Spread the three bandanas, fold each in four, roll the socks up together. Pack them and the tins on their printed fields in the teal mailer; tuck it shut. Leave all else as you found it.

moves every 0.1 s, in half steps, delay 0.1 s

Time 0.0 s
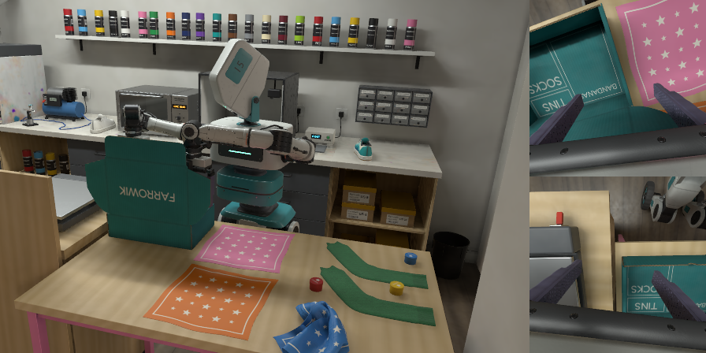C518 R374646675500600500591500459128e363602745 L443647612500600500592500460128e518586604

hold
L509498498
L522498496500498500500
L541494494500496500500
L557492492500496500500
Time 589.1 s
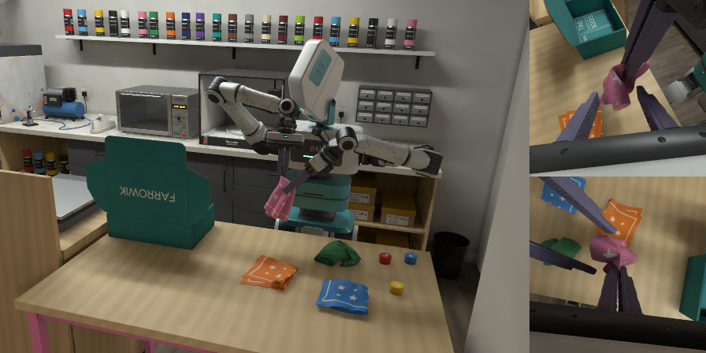C518 R522624606493593463402500518004e461553667 L528625596440574531546500589069e640595589

hold
hold
hold
hold
hold
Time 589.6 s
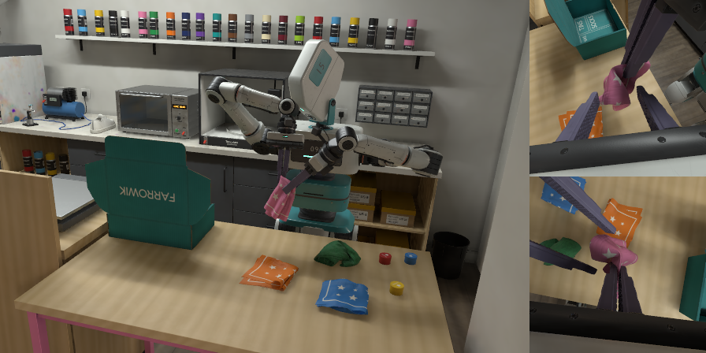C518 R522624606493593463402500518004e461553667 L528625596440574531546500589069e640595589

L500500500500500500488
hold
hold
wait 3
L500500500500500500488
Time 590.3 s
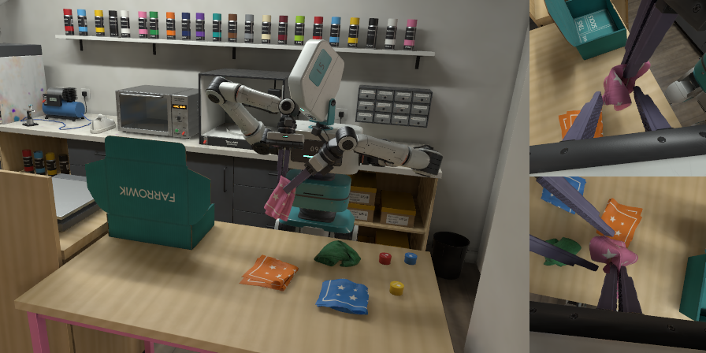C518 R522624606493593463402500518004e461553667 L528625596440574531546500589057e640595589

hold
L500500500500500500488
hold
hold
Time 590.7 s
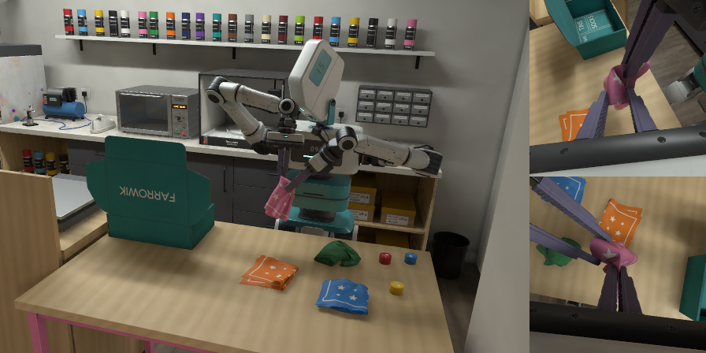C518 R522624606493593463402500518004e461553667 L528625596440574531546500589033e640595589

hold
hold
hold
hold
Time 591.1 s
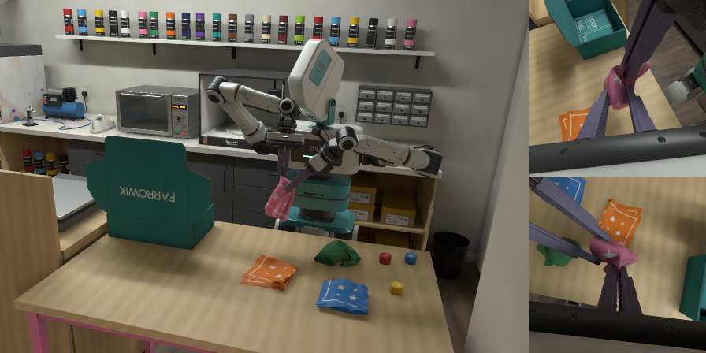C518 R522624606493593463402500518004e461553667 L528625596440574531546500589033e640595589

hold
hold
hold
hold
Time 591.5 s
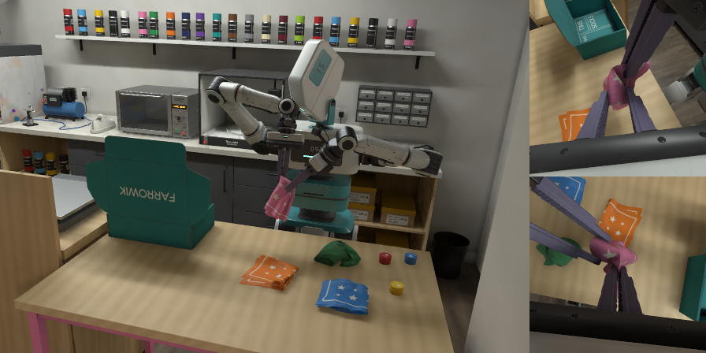C518 R522624606493593463402500518004e461553667 L528625596440574531546500589033e640595589

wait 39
L500500500500500500490
L500500500500500500490
L500500500500500500490
L500500500500500500497
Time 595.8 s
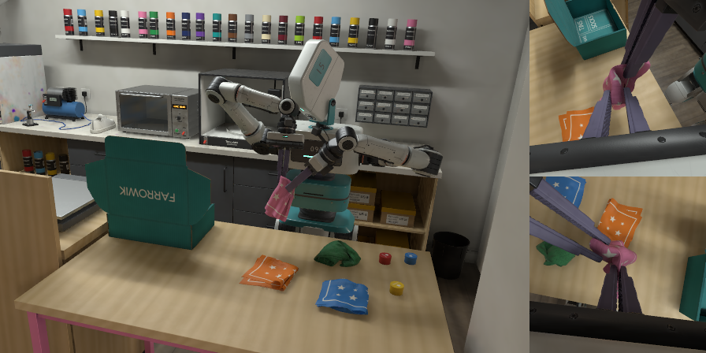C518 R522624606493593463402500518004e461553667 L528625596440574531546500589023e640595589

hold
hold
hold
hold
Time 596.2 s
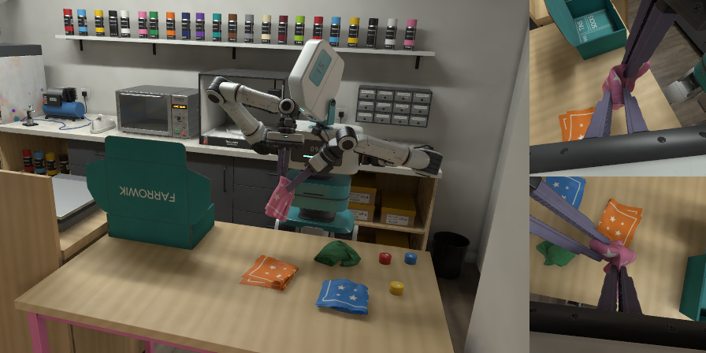C518 R522624606493593463402500518004e461553667 L528625596440574531546500589020e640595589

L500500500500500500490
hold
L500500500500500500494
L500500500500500500494
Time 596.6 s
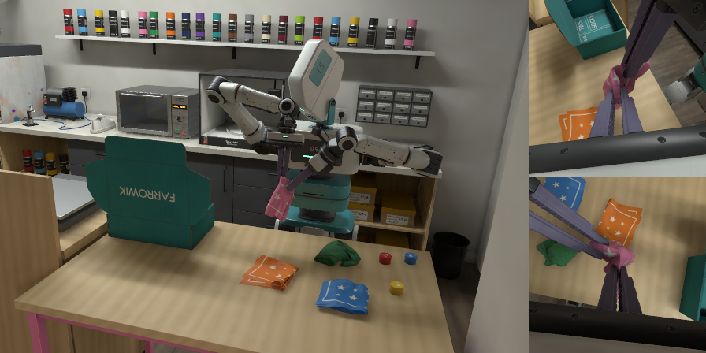C518 R522624606493593463402500518004e461553667 L528625596440574531546500589007e640595589

hold
hold
hold
hold
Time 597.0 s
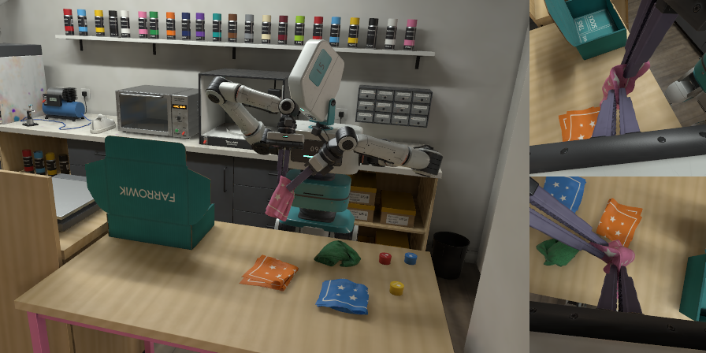C518 R522624606493593463402500518004e461553667 L528625596440574531546500589007e640595589

hold
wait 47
R500500500498496501500 L501500502
R500500500497492500500 L501500502499498498500
R500500500499486498500 L503500500
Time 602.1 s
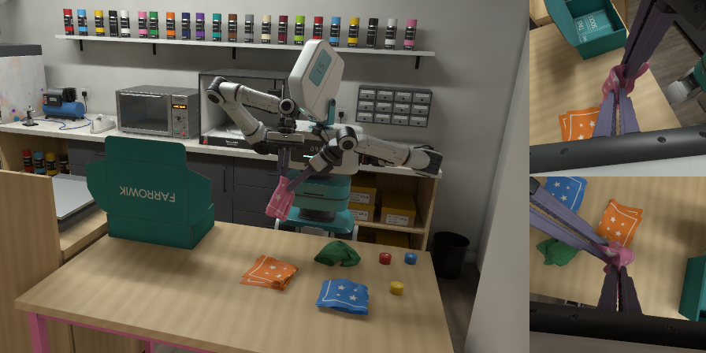C518 R522624606493592462401499516004e461553667 L528625597440574531546500589007e640595589

R498500501499480498500 L504500502499498498500
R500500500499474498500 L505500504499496496500
R500500500499472498500 L505500504499496496500
R499500498499472498500 L505500504498496497500
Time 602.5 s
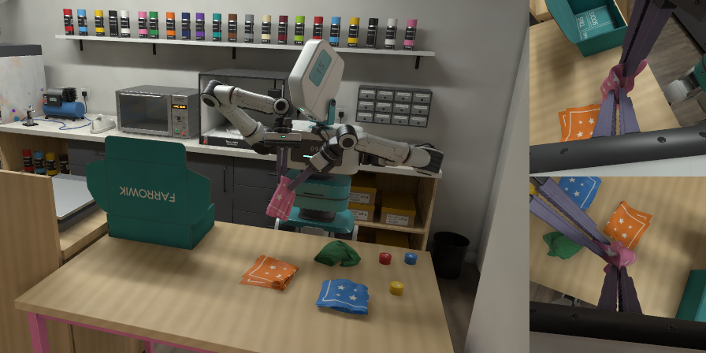C518 R522624606501592461400501499004e456556668 L529624597441576529544500590007e640594589

R499500498497472500500 L505500504498496497500
R500500500497472500500 L505500504499496496500
R500500503499472498500 L505500504499496496500
R500500500499470498500 L505500504498496497500
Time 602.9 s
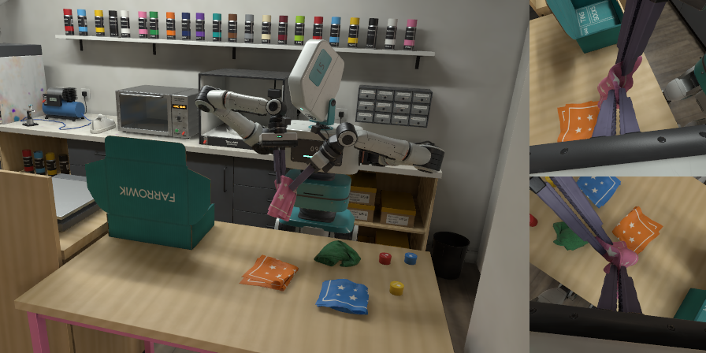C518 R521624606510591461402501478004e450562670 L530625598443578526541500591007e641592589

R500500500499470498500e482520509 L505498504498496497500
R500500500499472498500 L507498502499496496500
R498500501497472500500 L507500502498496494500
R498500501497470500500 L505502504498496494500
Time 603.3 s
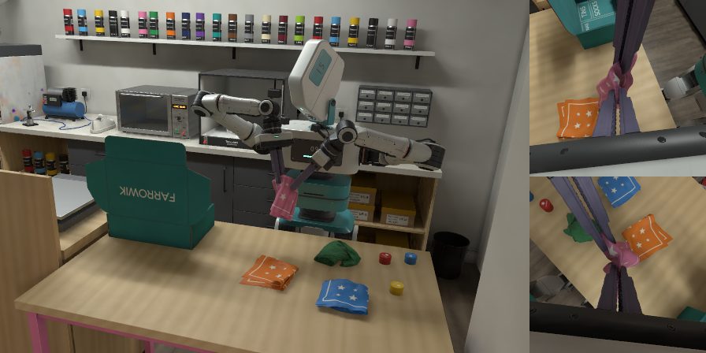C518 R521624606519591463410502457004e445567671 L532624599444580523538500592007e642590590

R500500500499470498500 L504500505498496494500
R500500500499470498500 L504500505497496492500
R500500500499470498500 L505500504497496492500
R500500500499470498500 L504498505498496491500
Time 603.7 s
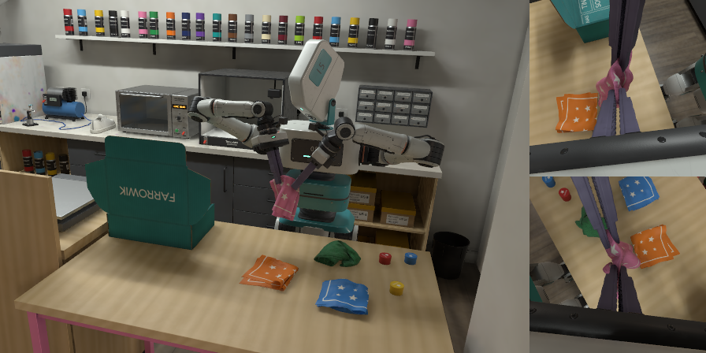C518 R521624606528590467422501437004e442572672 L533625599448583519535500594007e641587591

R500500500497470500500 L505498506497496490500
R498500501497472500500 L504500505497496490500
R498500501499472498500 L504500505497496490500
R500500500499470498500 L505500504496496491500
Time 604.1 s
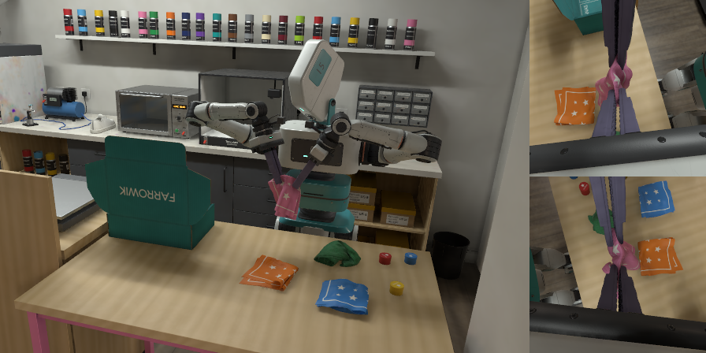C518 R521624606535589473438501421004e440577671 L534624601454587516532500595007e638584591

R500500500499472498500 L504500505497496492500
R498500501499472498500e499508496 L504500505498496491500
R498500501499472498500 L504498505498496491500
R498498501497474500500 L504498505497496492500
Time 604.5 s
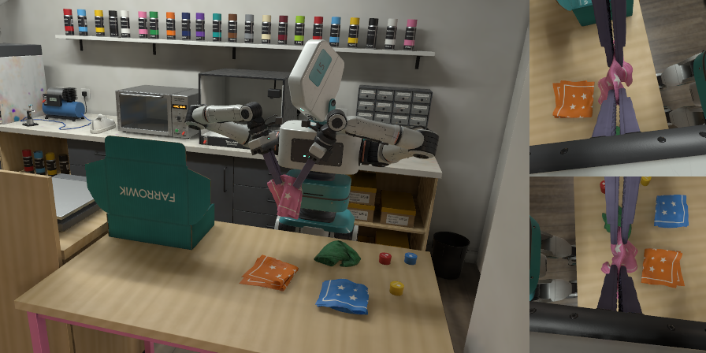C518 R521624606542589481457501410004e439580670 L535624601459590513529500596007e636580592

R500500500497478500500 L505500504497496492500
R500500500499484498500 L504500502498498494500
R498500501499488498500 L501500502499498496500
R500500500500494500500
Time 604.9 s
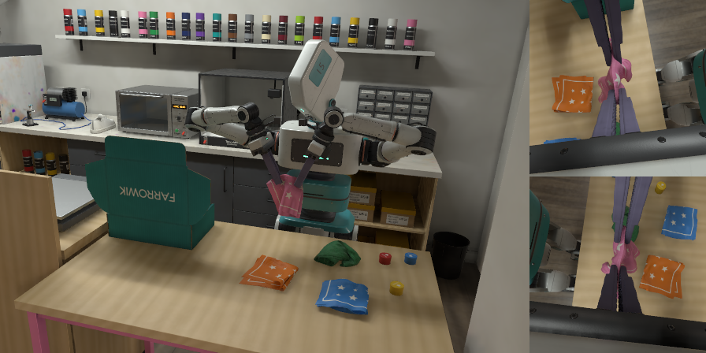C518 R520624607545588486471500404004e439582668 L535624602463593510527500596007e634578593

R500500500
hold
hold
hold
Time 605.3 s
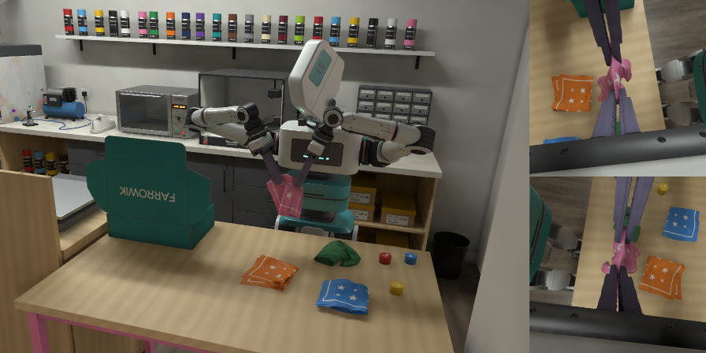C518 R520624607545588487473500404004e439582668 L536624602464593510527500596007e633577593

hold
hold
hold
hold
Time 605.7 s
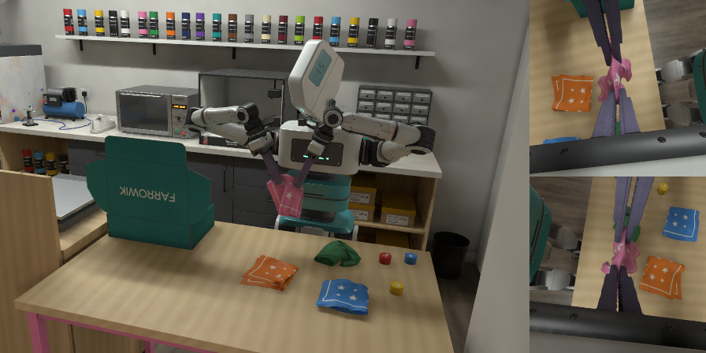C518 R520624607545588487472500404004e439582668 L535624602464593510527500596007e633577593

hold
hold
R500500500497498500500
R500500500494498502500 L500500500502500499500
R500500500489500506500 L498500501504500499500
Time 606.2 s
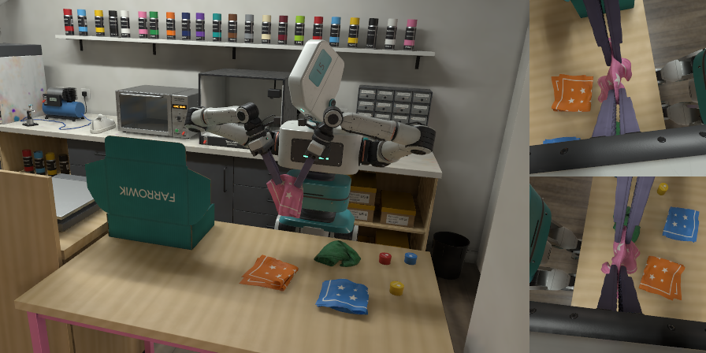C518 R520624607545588486473499404004e439582668 L535624602464593510527500596007e633577593

R500500500485500507500 L498500501504500499500
R500500500483500508500 L500500500504500499500
R499500498482500509500 L500500500504502499500
R499500498483500511500 L500500500506502498500
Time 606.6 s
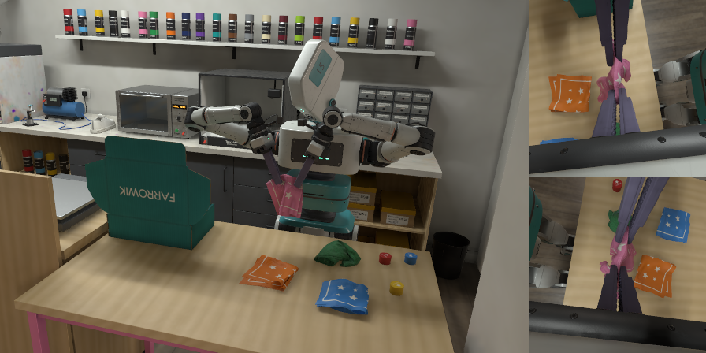C518 R520624607541589477473488404004e438582670 L535624602465593513527497596007e633578593

R498500501487502513500
R498498501494502515500 L502498499503500498500
R497500500499504518500
R496500501502504519500 L502500499500500497500
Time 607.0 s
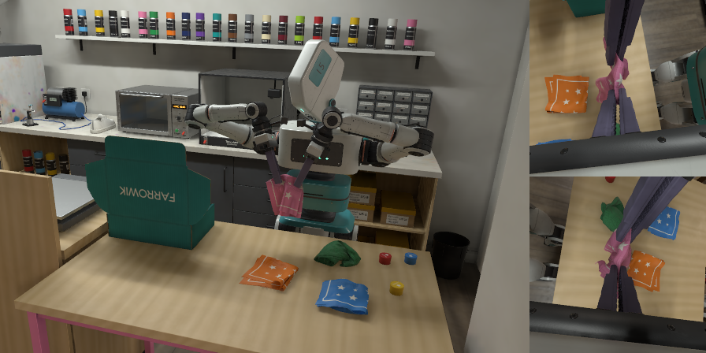C518 R520624607532589468474476406004e439579671 L535624602466593516527493596007e632578592

R496500501503504520500e528462481 L502502499
R496500501505506519500 L503500500499500498500
R498500501505506516500 L504500499499500498500
R498500501503504513500
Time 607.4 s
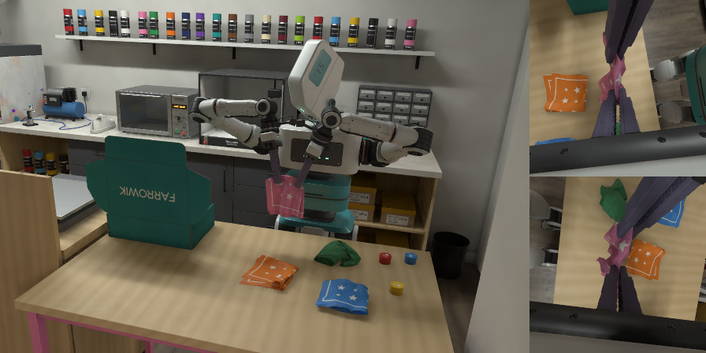C518 R519624607517594469474474407004e445571667 L536624602468593516527493596007e631578592

R497500500502502509500 L499500498499500498500
hold
hold
hold
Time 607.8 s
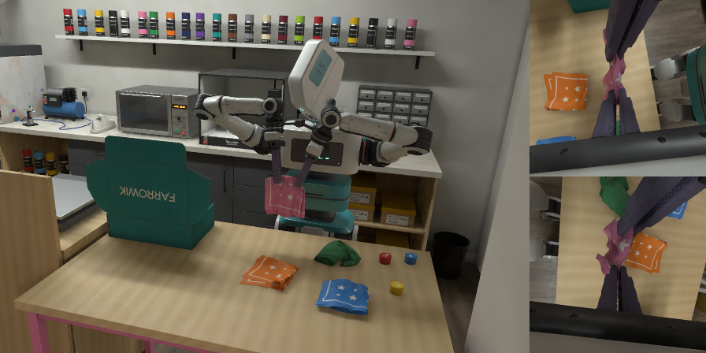C518 R519624607510595471474474407004e448569664 L536624602469594515527493596007e630578592

hold
hold
hold
hold
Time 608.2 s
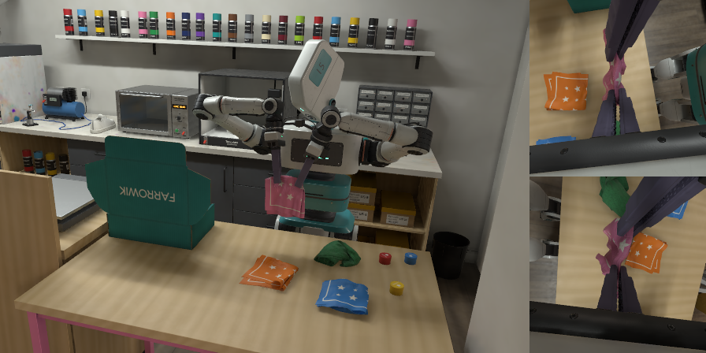C518 R519624607510595471474474407004e448569664 L536624602469594515527493596007e631578592

hold
hold
R501496504 L502496506
R503490510 L504492512
